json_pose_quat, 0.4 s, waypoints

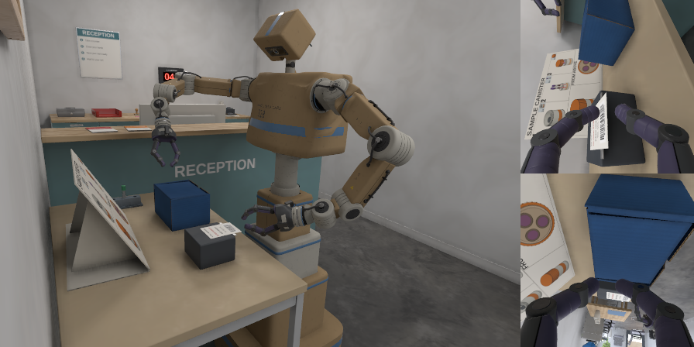R 480 -116 202, 12 59 -80, -99 3 -13, 17, tips 0 -17 146, 0 17 147. L 365 260 87, 63 -74 -25, -35 2 -94, 16, tips 0 17 146, 0 -16 146. Base. Camera 872 1028 494, -56 -79 -26, -82 57 4
{"right": {"position": [0.480, -0.116, 0.202], "rotation": [0.264, -0.675, 0.668, 0.172], "gripper": 0.017, "thumb": [0.000, -0.017, 0.146], "index": [0.000, 0.017, 0.147]}, "left": {"position": [0.365, 0.260, 0.087], "rotation": [0.135, -0.369, 0.699, -0.597], "gripper": 0.016, "thumb": [0.000, 0.017, 0.146], "index": [0.000, -0.016, 0.146]}, "base": [0.000, 0.000, 0.000]}

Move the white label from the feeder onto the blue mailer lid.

{"right": {"gripper": 0.016, "thumb": [0.000, -0.016, 0.146], "index": [0.000, 0.017, 0.146]}, "left": {"position": [0.408, 0.255, 0.076], "rotation": [0.141, -0.380, 0.696, -0.593], "thumb": [0.000, 0.018, 0.146]}}
